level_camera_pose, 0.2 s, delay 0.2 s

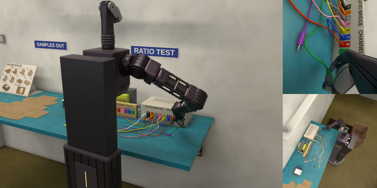R 267 679 1468, 55 83 7, -32 13 94, 2, tips 15 29 90, 15 49 91, 5 38 52, -9 35 47, -18 35 43. Base. Camera 724, 0 30 95, 100 0 0
R567670617555583507468513594002t500500500i500500500m500500500r500500500l500500500 B500500500

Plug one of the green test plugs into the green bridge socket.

R561669621542584534445494583000t501504498i501495498m500499500l500499501
